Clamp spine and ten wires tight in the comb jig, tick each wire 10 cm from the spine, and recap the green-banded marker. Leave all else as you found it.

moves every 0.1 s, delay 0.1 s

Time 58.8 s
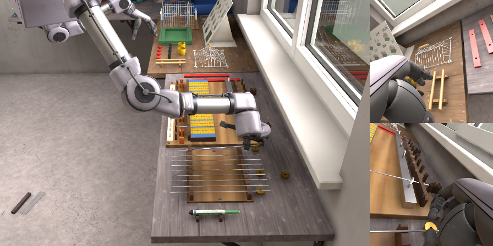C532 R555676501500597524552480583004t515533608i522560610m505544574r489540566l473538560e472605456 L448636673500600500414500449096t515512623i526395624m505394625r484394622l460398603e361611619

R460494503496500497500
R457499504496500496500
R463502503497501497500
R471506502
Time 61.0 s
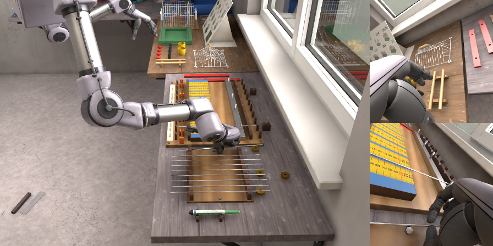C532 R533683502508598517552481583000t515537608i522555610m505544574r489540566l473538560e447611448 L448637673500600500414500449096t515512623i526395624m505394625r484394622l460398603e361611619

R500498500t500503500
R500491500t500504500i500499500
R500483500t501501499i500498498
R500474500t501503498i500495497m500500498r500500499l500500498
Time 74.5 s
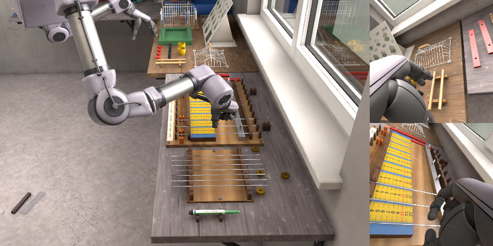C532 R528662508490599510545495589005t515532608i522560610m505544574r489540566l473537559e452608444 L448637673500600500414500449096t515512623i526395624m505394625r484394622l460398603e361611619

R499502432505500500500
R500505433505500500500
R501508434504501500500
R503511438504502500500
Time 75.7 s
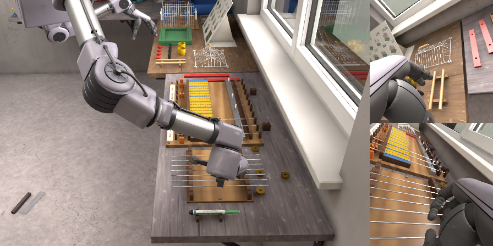C532 R529673451493597522546484587005t515532608i522560610m505544574r489540566l473537559e462580418 L448637673500600500414500449096t515512623i526395624m505394625r484394622l460398603e361611619

hold
R499500501
hold
hold
hold
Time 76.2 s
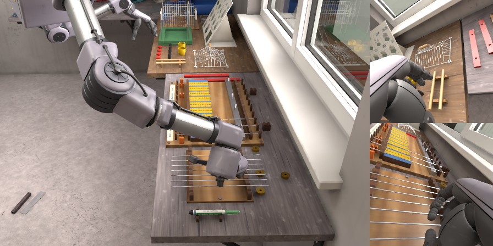C532 R529673451493597522546484587005t515532608i522560610m505544574r489540566l473537559e462579418 L448637673500600500414500449096t515512623i526395624m505394625r484394622l460398603e361611619

R500509499
R500517499
R500519501
R500517500
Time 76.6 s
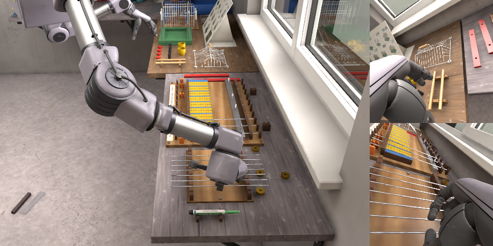C532 R529678451492597522546484587005t515532608i522560610m505544574r489540566l473537559e462583421 L448637673500600500414500449096t515512623i526395624m505394625r484394622l460398603e361611619

R500510500
hold
hold
hold
hold
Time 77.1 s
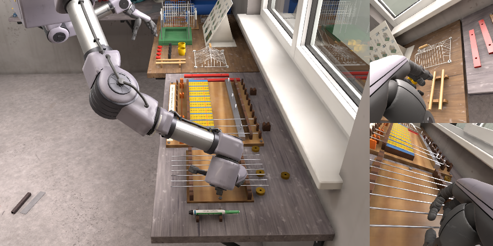C532 R529681451493597522546484587005t515532608i522560610m505544574r489540566l473537559e462588425 L448637673500600500414500449096t515512623i526395624m505394625r484394622l460398603e361611619

Rt500504500i499496500
Rt500505500i499495500
Ri499495500
Rt500503500i499494500
Rt500503500i499495500
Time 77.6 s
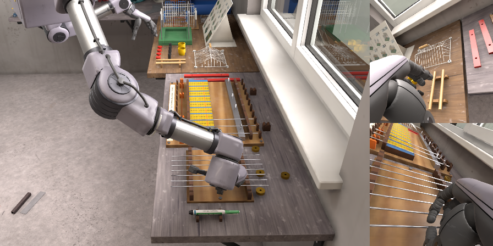C532 R529681451493597522546484587000t515537608i522555610m505544574r489540566l473537559e462588424 L448637673500600500414500449096t515512623i526395624m505394625r484394622l460398603e361611619

Rt500503500i499495499
Rt500504500
Rt500499500i500499500
Rt501502498i500497498r500500499
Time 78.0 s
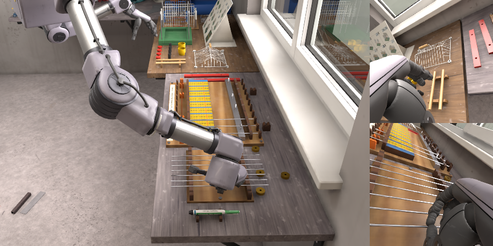C532 R529681451493597522546484587000t515539609i521551610m505544574r489540566l473537559e462587424 L448637673500600500414500449096t515512623i526395624m505394625r484394622l460398603e361611619

Rt501503498i500495497m500500497r500500497l500501498
R500495500t501504498i500496497l500500497
R500484500m500500497r500500497
R501473500m500500497r500500497l500500498
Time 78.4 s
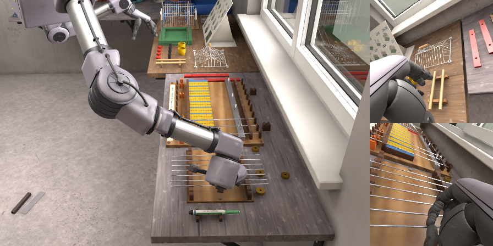C532 R529680451493597522546484587000t515539608i521550610m505544571r489540564l473538557e462587424 L448636673500600500414500449096t515512623i526395624m505394625r484394622l460398603e361611619

R501464501m500500497l500501498
R501465515m500500497r500501498
R503474536500500501500
R503485553499500501500
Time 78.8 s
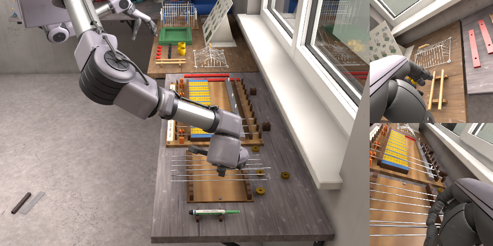C532 R529666455493597521546485587000t515539608i521550610m505544568r489541561l473538555e463572414 L448637673500600500414500449096t515512623i526395624m505394625r484394622l460398603e361611619

R503490561499500501500
R504492561499501501500
R505493562498501500500
R505495563497500500500
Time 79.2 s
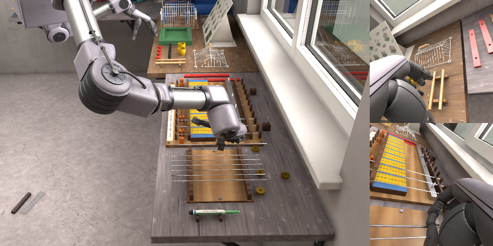C532 R531661481491598519547487587000t515539608i521550610m505544568r488541560l473538555e460580418 L448637673500600500414500449096t515512623i526395624m505394625r484394622l460398603e361611619

R503497562497500500500
R503499560497501499500
R502500560496500499500
R502502561496500499500
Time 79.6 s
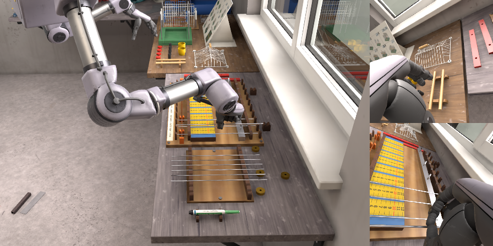C532 R532660508491598515547491588000t515539608i521550610m505544568r488541560l473538555e455603439 L448637673500600500414500449096t515512623i526395624m505394625r484394622l460398603e361611619

R502503561496500499500
R500505562495500499500
R499506561495500499500
R499509560495500499500
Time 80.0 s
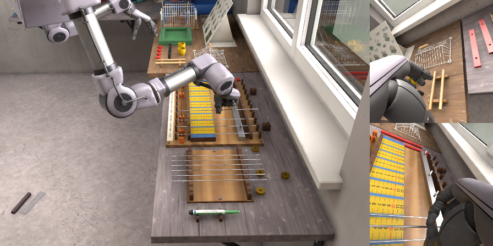C532 R532662535492599509547496588000t515539608i521550610m505544568r488541560l473538555e453617472 L448636673500600500414500449096t515512623i526395624m505394625r484394622l460398603e361611619

R499511558494500499500
R498514545495500499500
R499517524
R500515507499500499500
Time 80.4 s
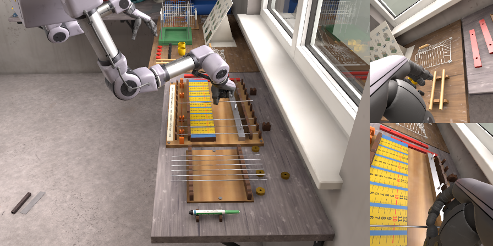C532 R531667557492600502547502588000t515539608i521550610m505544568r488541560l473538555e452617500 L448636674500600500414500449096t515512623i526395624m505394625r484394622l460398603e361611619

R500508500
hold
R500500500
hold
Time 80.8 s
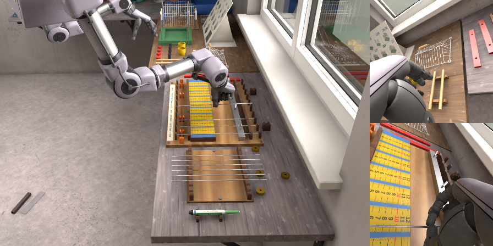C532 R531670557493600502547502588000t515539608i521550610m505544568r488541560l473538555e452616503 L448637673500600500414500449096t515512623i526395624m505394625r484394622l460398603e361611619

hold
hold
R500500499
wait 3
R500506500500500501500
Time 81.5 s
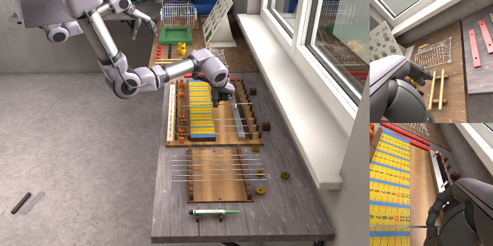C532 R531670557493600502547502588000t515539608i521550610m505544568r488541560l473538555e451617502 L448637673500600500414500449096t515512623i526395624m505394625r484394622l460398603e361611619

R500513500500500502500
R500516500500500502500
R500517501500500502500
R500515501
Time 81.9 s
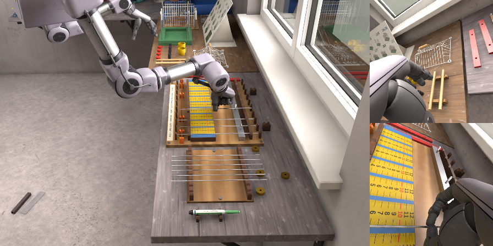C532 R531676557490600501547503588000t515539608i521550610m505544568r488541560l473538555e453616503 L448637673500600500414500449096t515512623i526395624m505394625r484394622l460398603e361611619

R500512500
hold
hold
hold
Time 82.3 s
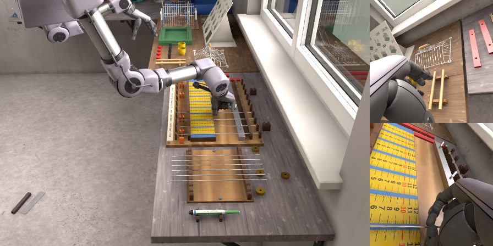C532 R531680557490599502547503588000t515539608i521551609m505544568r488541560l473538555e454616503 L448636673500600500414500449096t515512623i526395624m505394625r484394622l460398603e361611619

Rt500502499i500498499
Rt500499500i500499500
R500501499i500501500
Rt500499500
Rt500499500i500502500
R500500500t500498500i500502500
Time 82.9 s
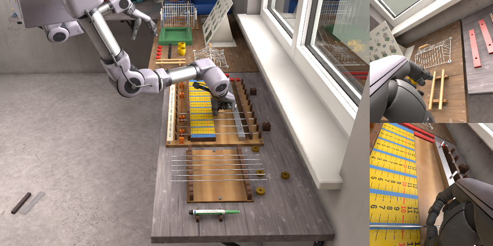C532 R531680557490599501547503588000t515538608i521551610m505544568r488541560l473538555e454616503 L448636673500600500414500449096t515512623i526395624m505394625r484394622l460398603e361611619

Rt500495500i500506500
Rt500494500i501509500m500500503r500499503l500499502
Ri501507500m500500505r500499504l500499503
Rt500499500i500503500m500500505r500499504l500499504
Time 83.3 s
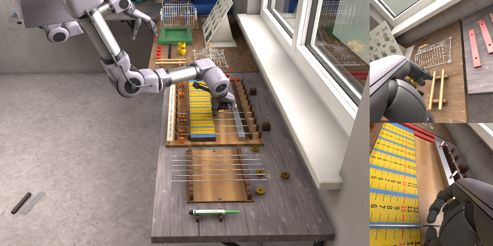C532 R531680557490599501547504588001t515534608i522557609m505544568r489541561l473538555e454616503 L448637673500600500414500449096t515512623i526395624m505394625r484394622l460398603e361611619

Rm500500504r500500503
hold
R500495500
R500486500
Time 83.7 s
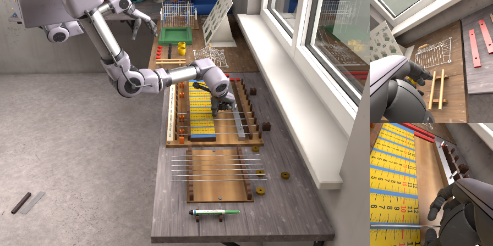C532 R531680557490599501547503588004t515533608i522560609m505543574r489540565l473537559e454616503 L448637673500600500414500449096t515512623i526395624m505394625r484394622l460398603e361611619

R500477493
R501471482
R501474465501500501500
R502481449502501502500
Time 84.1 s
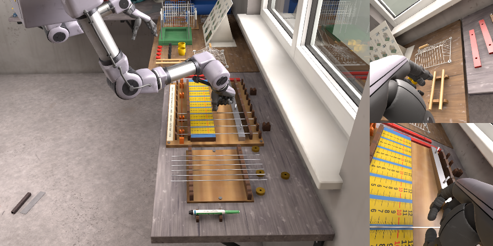C532 R531671554490599502547503588004t515533608i522560609m505543574r489540566l473537559e453617500 L448636673500600500414500449096t515512623i526395624m505394625r484394622l460398603e361611619

R502487440503501502500
R501490438503500501500
R501491438503500501500
R500493437504500501500
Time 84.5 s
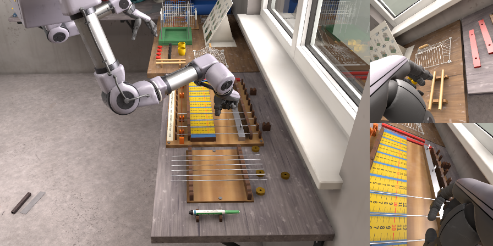C532 R532664530489599505548501588004t515533608i522560609m505543574r489540566l473537559e453617474 L448637673500600500414500449096t515512623i526395624m505394625r484394622l460398603e361611619

R499496437504500501500
R498498438504500500500
R498501437504500500500
R498503437504500499500
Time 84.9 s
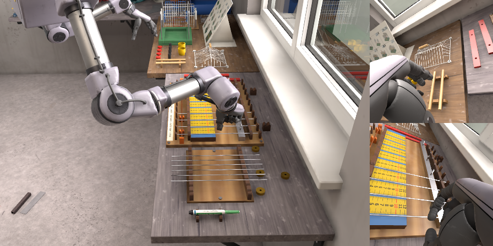C532 R532662503488599511547496588004t515533608i522560609m505543574r489540566l473537559e455604441 L448636673500600500414500449096t515512623i526395624m505394625r484394622l460398603e361611619

R497506438505500499500
R495509438505500499500
R494512440505500498500
R494514445505500498500
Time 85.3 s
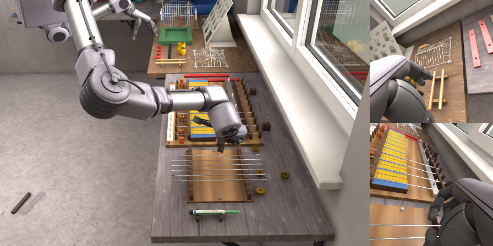C532 R530665476490598517547490588004t515533608i522560609m505543574r489540566l473537559e459583419 L448637673500600500414500449096t515512623i526395624m505394625r484394622l460398603e361611619

R496515459504500498500
R498517476
R498514492501499500500
hold
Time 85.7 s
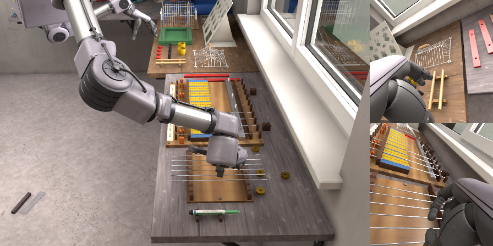C532 R529671458493597522547484587004t515533608i522560609m505543574r489540566l473537559e461579417 L448637673500600500414500449096t515512623i526395624m505394625r484394622l460398603e361611619

R500501500
hold
hold
hold
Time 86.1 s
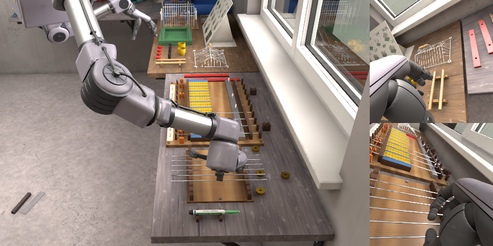C532 R529673457493597522546484587004t515533608i522560609m505543574r489540566l473537559e461581418 L448637673500600500414500449096t515512623i526395624m505394625r484394622l460398603e361611619

hold
R500501501
hold
hold
hold
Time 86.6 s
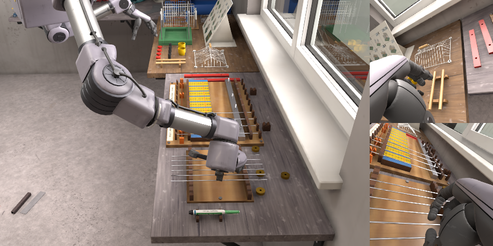C532 R529673458492597522546484587004t515533608i522560609m505543574r489540566l473537559e461581419 L448636673500600500414500449096t515512623i526395624m505394625r484394622l460398603e361611619

R499508499
R499517499
R499520501
R500517500
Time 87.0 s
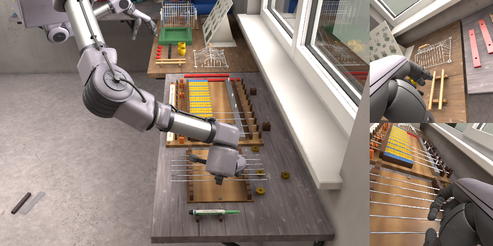C532 R528678457492597522546484587004t515533608i522560609m505543574r489540566l473537559e460584421 L448637673500600500414500449096t515512623i526395624m505394625r484394622l460398603e361611619

R500509499
hold
R500500500
hold
Rt501501500i500498500
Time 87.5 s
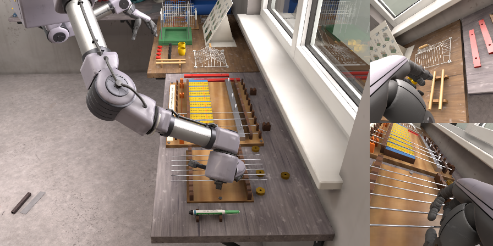C532 R528681457492597522546484587004t515533608i522560609m505543574r489540566l473537559e460589425 L448637673500600500414500449096t515512623i526395624m505394625r484394622l460398603e361611619

Rt500505500i499495500
hold
Rt500504500i500495500
Rt500503500i499495500
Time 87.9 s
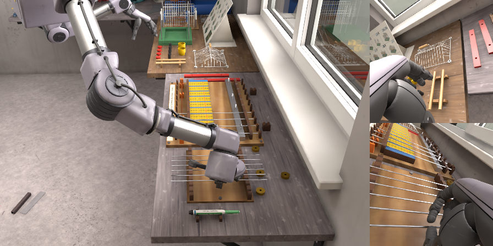C532 R528681457492597522546484587000t515537608i522556610m505543574r489540566l473537559e460589425 L448637673500600500414500449096t515512623i526395624m505394625r484394622l460398603e361611619

Rt500503500i499495500
R500499500t500503500
R500492500t500504500
R500483500t501501499i500498498
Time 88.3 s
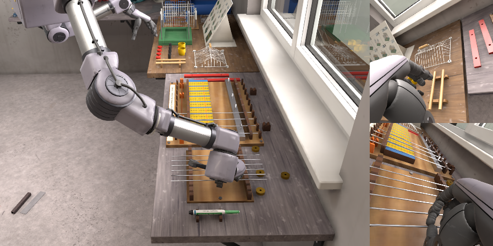C532 R528681457492597522546484587000t515540609i521551610m505543574r489540566l473537559e460589425 L448637673500600500414500449096t515512623i526395624m505394625r484394622l460398603e361611619

R500473499t501503498i500496497m500500498r500500498l500501499
R500469500m500500497r500500497l500500498
R500472500t501504498i500495497m500500497l500500497
R500480501m500500497r500500497
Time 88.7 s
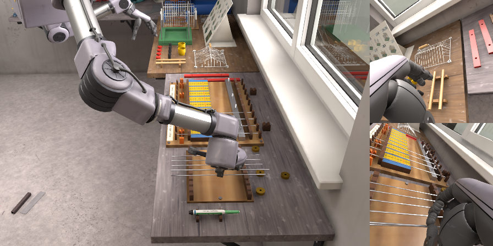C532 R528669457493597522546484587000t515540608i521551610m505544572r489540563l473538558e461578417 L448637673500600500414500449096t515512623i526395624m505394625r484394622l460398603e361611619

R500489501m500500497l500501498
hold
Rm500500498r500501498l500501499
R500500500
B499501501
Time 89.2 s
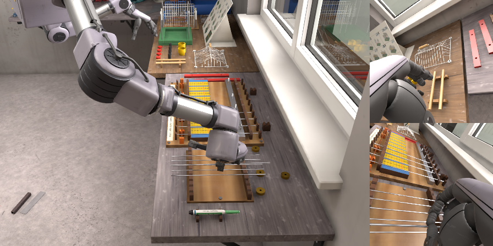C532 R528665457492597522546484587000t515540608i521551610m505544568r489540561l473538555e463571414 L448637673500600500414500449096t515512623i526395624m505394625r484394622l460398603e361611619

B496507511
B492518529
B487528545
B484532551
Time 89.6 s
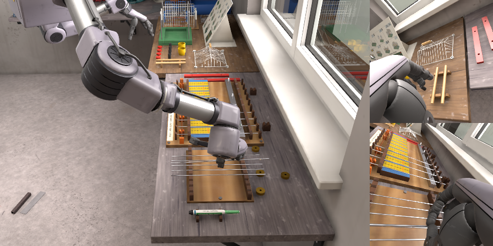C532 R529665464492597522543484589000t515540608i521551610m505544568r488541560l473539555e464571418 L439637676500600500416500445096t515512623i526395624m505394625r484394622l460398603e354611620

B485529546
B490520533
B496508514
hold
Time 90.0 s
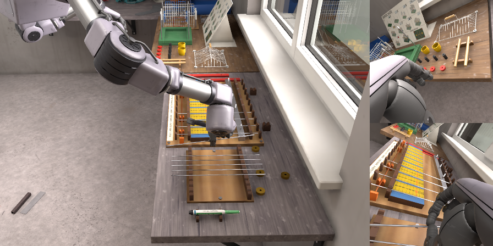C532 R523666491488597521531484594000t515540608i521551610m505544568r488541560l473539555e466571436 L406636689500600500424500435096t515512623i526395624m505394625r484394622l460398603e331611621

hold
hold
hold
hold
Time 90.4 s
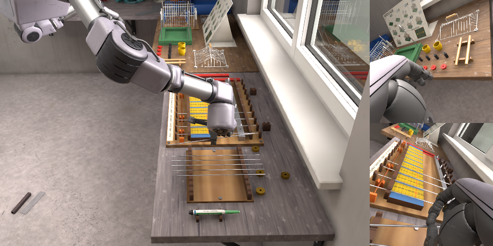C532 R524665490489597520531484594000t515540608i521551610m505544568r488541560l473539555e466571436 L407637689500600500424500434096t515512623i526395624m505394625r484394622l460398603e331611620

hold
hold
R500500502
R501497510500501500500
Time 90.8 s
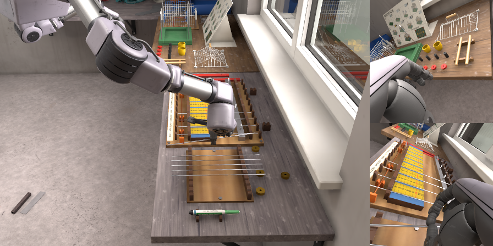C532 R524665490489597520531484594000t515540608i521551610m505544568r488541560l473539555e466571436 L406637689500600500424500434096t515512623i526395624m505394625r484394622l460398603e331611620

R501495520
R502493535498502501500
R503491548498503501500
R504490557498504500500
